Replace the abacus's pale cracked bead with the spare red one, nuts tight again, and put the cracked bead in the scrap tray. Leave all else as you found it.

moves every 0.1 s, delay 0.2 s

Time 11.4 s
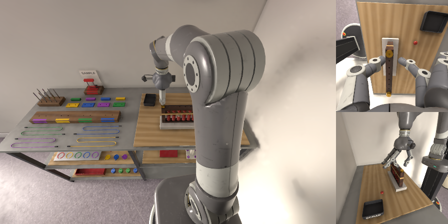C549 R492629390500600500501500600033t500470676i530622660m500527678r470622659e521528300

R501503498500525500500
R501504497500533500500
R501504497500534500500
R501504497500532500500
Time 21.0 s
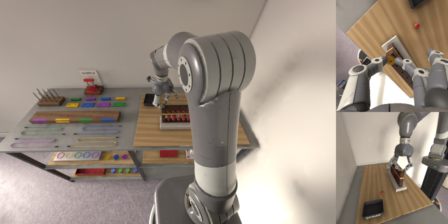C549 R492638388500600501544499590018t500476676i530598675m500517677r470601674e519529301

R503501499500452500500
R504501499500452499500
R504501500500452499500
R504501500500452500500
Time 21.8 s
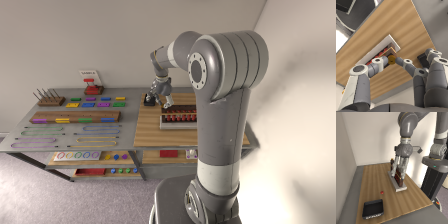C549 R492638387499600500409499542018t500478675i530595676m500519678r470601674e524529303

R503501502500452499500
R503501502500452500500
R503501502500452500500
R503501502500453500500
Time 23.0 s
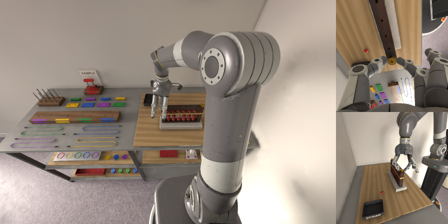C549 R493638387500600499474499403025t500475675i530594676m500523678r470601674e530530305

R500500500500535500500i500517491m500503500r500517488
R499500500500547500500i500516490
R499500500500549500500t500499500i500514489r500509493
R500499500500548500500i500511491
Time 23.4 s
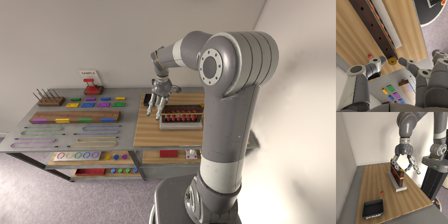C549 R493639387500600499435499424033t500471675i530613667m500528678r470614666e528529305

R501500500500548500500i500507494
R500500500500548499500i500504497r500505496
R499500500500548500500r500505496
R500500501500548500500r500505495
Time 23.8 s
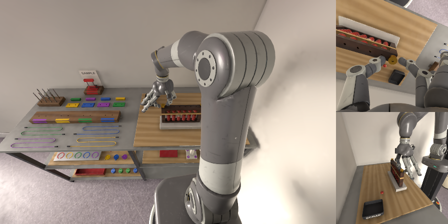C549 R492638387500600499401500489034t500470675i530624657m500528678r470620661e526529304

R501500501500548500500r500503497
R500500500500548500500r500503497
R500500500500548500500r500505496
R500500500500548500500
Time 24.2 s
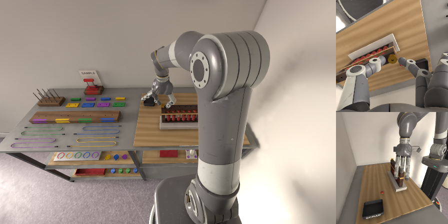C549 R492638388499600500420500560034t500470675i530625657m500528678r470621660e524529303

R500500501500548500500r500503497
R500500500500548500500
R500500500500548500500
R501500500500548500500
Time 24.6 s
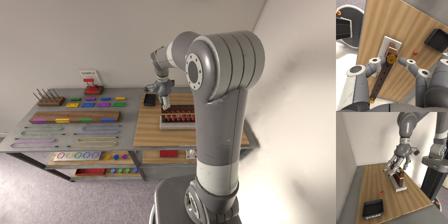C549 R493638388500600500492500600034t500470675i530625657m500528678r470625657e522529302

R501500500500548500500
R500500500500548500500
R500499500500548500500
R501499500500548499500
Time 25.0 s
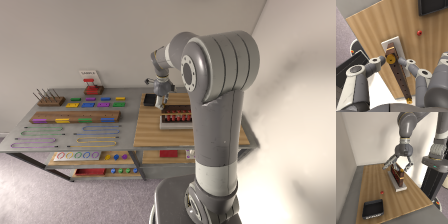C549 R493638388500600500555500584034t500470675i530625657m500528678r470625657e519529301

R501500500500549499500
R500501500500550500500
R500500499500551500500
R501500499500551500500
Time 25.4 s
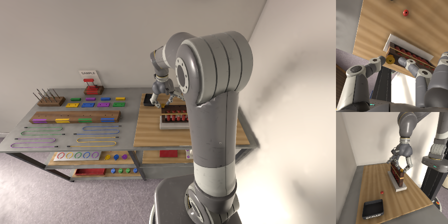C549 R493638388500600500597500523034t500470675i530625657m500528678r470625657e517529301

R501500500500550500500m500499500
R500500500500550500500t500504500m500495500
R500500500500550499500
R500500499500550499500m500495500
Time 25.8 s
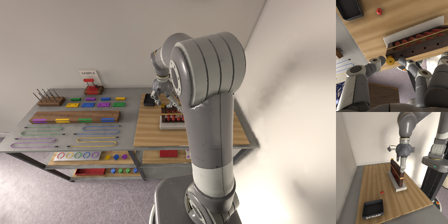C549 R493638388500600500585500447032t500471675i530625657m500527678r470625657e514530300

R500499499500550500500t500504500m500495500
R500499499500540500500t500504500m500496500
R500500500500520500500t500504500m500497500
Rt500501500m500497499r500499501
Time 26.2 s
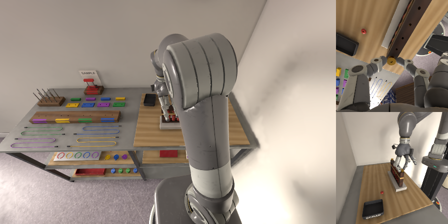C549 R493638387500600499529499404022t500475676i530625657m500521678r470625657e511530299

Rt500505498i500497502m500490496r500495504
Rt500509497i500493506m500484494r500493506
R500500500500490500500t500510496i500492506m500483493r500493506
R501500500500470500500t500511496i500492506m500483493r500492506
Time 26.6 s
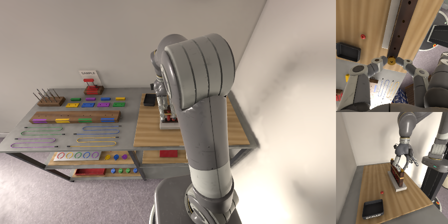C549 R493638387500600499524499403019t500476675i530622660m500519678r470621660e511530299

R501500501500454500500i500492506m500483494r500492506
R500500500500449500500i500492505r500492506
R501500500500449500500i500492505m500484494r500492505
R501500500500450500500i500492505r500492505
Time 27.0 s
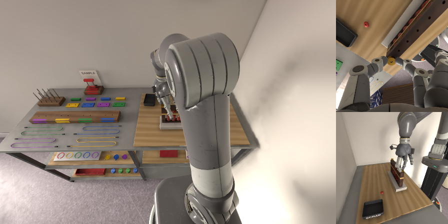C549 R493638388501600500575499434018t500476675i530612667m500518677r470612667e513530300

R501500500500450500500i500492505r500492505
R501500499500449500500i500492505r500492505
R501500499500450500500i500491504r500493504
R501500499500450500500
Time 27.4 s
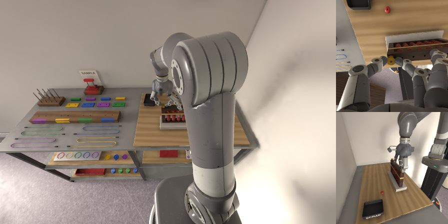C549 R493638388501600500600499507018t500476675i530602673m500517677r470603673e516529300

R502500499500450500500
R502500499499450500500i500498501r500498500
R502500499499451500500
R502501499500452500500r500498501
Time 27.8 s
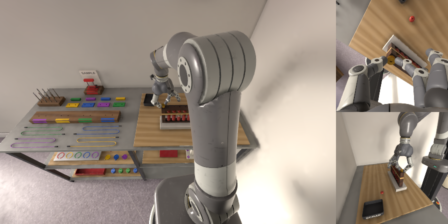C549 R492638388500600500559500581018t500476675i530596676m500518677r470597675e519529301

R503500499500452500500r500498501
R503500499500452500500
R503501500500452500500
R503500500500452500500
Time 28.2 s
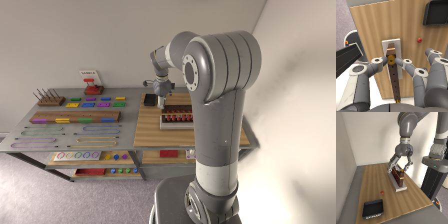C549 R492638388499600500497500600018t500476675i530595676m500518677r470596676e522529302

R503500500500452500500
R503501500500452500500
R503501500501452500500
R503501500501452500500
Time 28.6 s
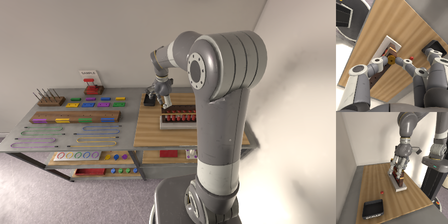C549 R492638387499600500430499571018t500477675i530595676m500518678r470595676e524529303

R503500501500452499500
R503501501500452499500
R503501501500452500500
R503500501500452500500
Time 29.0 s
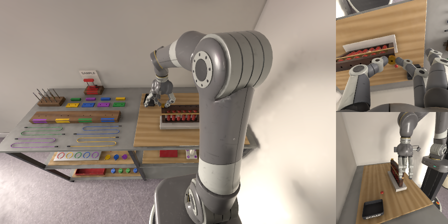C549 R492638387500600500400500504018t500478675i530595676m500519678r470595676e526529303

R502501501500452500500
R502501501500452500500
R502501501500452500500t500505498m500489496
R502501501500451500500t500501500m500498500e502501502
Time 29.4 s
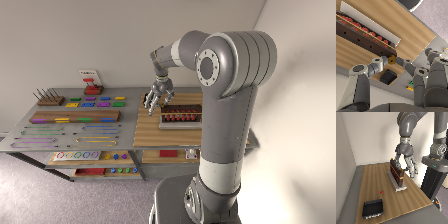C549 R492638387500600499424499435018t500478675i530595676m500519678r470595676e528529305

R502501501500456500500t500499500m500501500
R501501500500475500500t500497500m500502500
Rt500496500m500503500
R500500500t500494500i500505497m500505499r500505497
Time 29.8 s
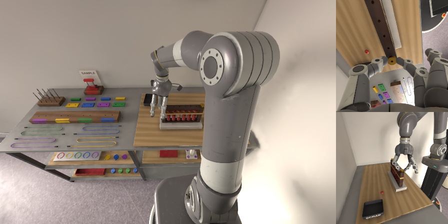C549 R493638387500600499474499404022t500477675i530595676m500522678r470595676e530529305

R499499500500507500500i500516492m500506500r500516491
R499500500500526500500t500497501i500517491m500504500r500517491
R500500500500543499500i500520487r500516490
R500500500500549499500t500499501i500514489r500514490
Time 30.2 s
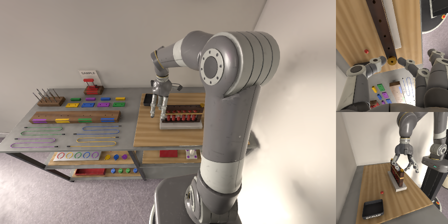C549 R492638387500600499457499410032t500471675i530608670m500527678r470608670e529529305

R499499500500549500500i500512491r500512491
R500500500500549500500r500509493
R501500500500548500500i500504497
R500500500500548500500
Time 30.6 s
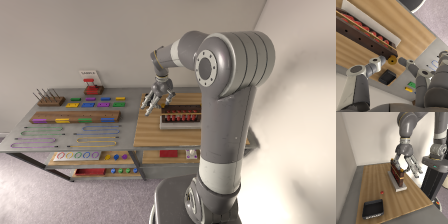C549 R492638387500600499407500464034t500470676i530624658m500528678r470623659e526529304

R500500500500548500500r500501499
R500500501500548500500
R500500501500548500500
R500500500500548500500
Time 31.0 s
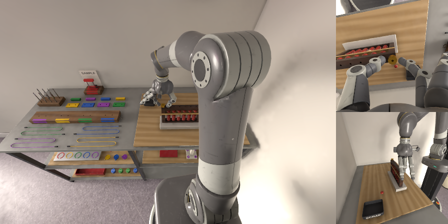C549 R493638388499600500407500537034t500470676i530625657m500528678r470624657e524529303

R500500500500548500500
R500500500500548500500
R500500501500548500500
R501500501500548500500
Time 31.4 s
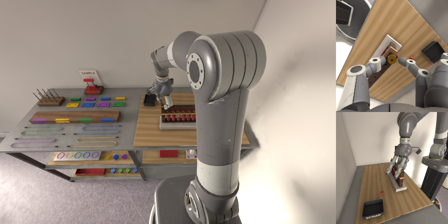C549 R492638388499600500466500594034t500470676i530625657m500528678r470625657e522529302

R501500500500548499500
R500500500500548499500
R500499500501547500500
R500499500501547500500
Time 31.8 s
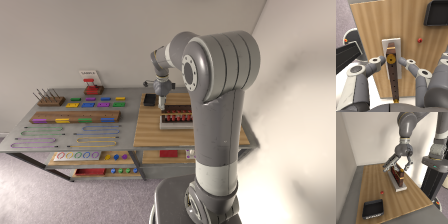C549 R493638388500600500531500595034t500470676i530625657m500528678r470625657e520529302

R501500499500548500500
R501501500500550500500
R500500500500550500500
R500499499500550500500
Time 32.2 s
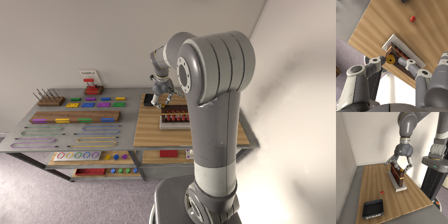C549 R493638388501600500588499548034t500470676i530625657m500528678r470625657e517529301

R501500500500550500500
R501501500500550500500
R500500500500550500500t500505500m500495500
R500499499500550500500
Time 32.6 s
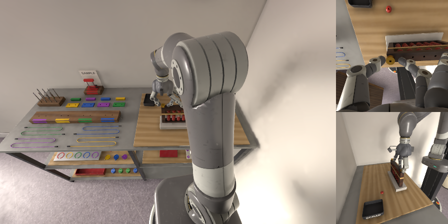C549 R493638388500600500593500463033t500470676i530625657m500527678r470625657e515529300

R500499499500551500500t500505500m500495500
R500500499500551499500t500501500m500495500
R500500499500546499500t500502499m500498499
R500500500500528500500t500506498i500498502m500493497r500497503
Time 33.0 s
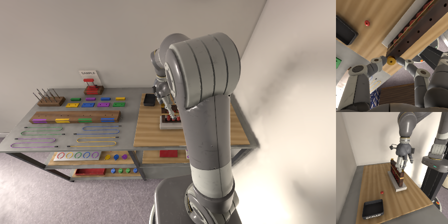C549 R493638387500600499548499412024t500474676i530625657m500522678r470625657e512530299

R501500500500509500500t500511497i500494505m500486495r500493506
R501500500500501500500t500513496i500491508m500484494r500493506
Ri500492507r500492506
R500500500500496500500i500492506r500492506
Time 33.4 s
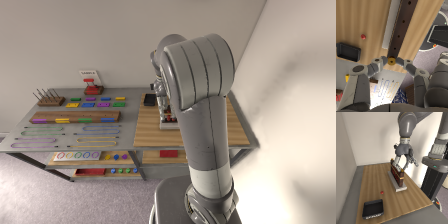C549 R493638387500600499524499403019t500477675i530620661m500519677r470619662e511530299

R500500500500478500500i500492506r500492506
R501500500500459500500i500494504r500492505
R501500500500451500500i500498501r500492505
R501500500500449500500r500493505
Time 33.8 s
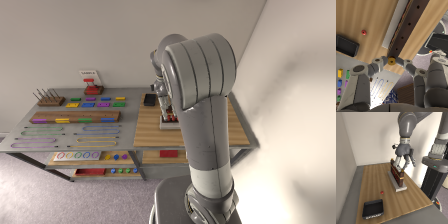C549 R493638388500600500554500416018t500477675i530609670m500519677r470610668e512530299

R501500499500449500500i500502499r500492505
R501500499500449500500m500486495r500495503
R502500499499449500500r500501499
R502500499499450500500r500501499
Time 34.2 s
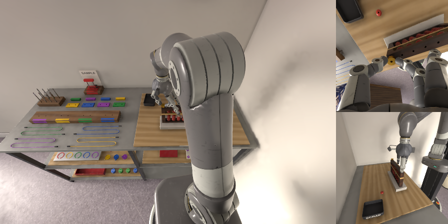C549 R493638388500600501598500479018t500477676i530605672m500518677r470601674e515529300

R502500499500450500500
R502500499500449500500r500497501
R502500499500450500500
R502500500500451500500r500496502
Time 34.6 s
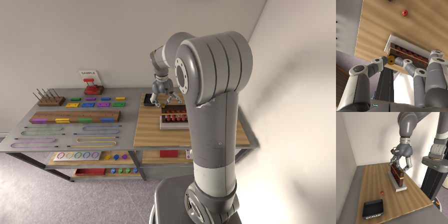C549 R492638388500600500584500555018t500476676i530607671m500518677r470602673e518529301

R503500500500452500500r500496502
R503500500500452500500
R503500500500452500500
R503500500500452500500r500498501
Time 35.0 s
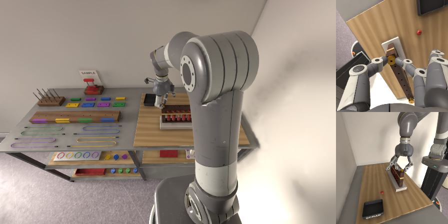C549 R492638388499600500515500599018t500476676i530607671m500518677r470597676e520529302

R503500500500451500500
R503501500500451500500
R503501500500452500500
R503500501500452500500
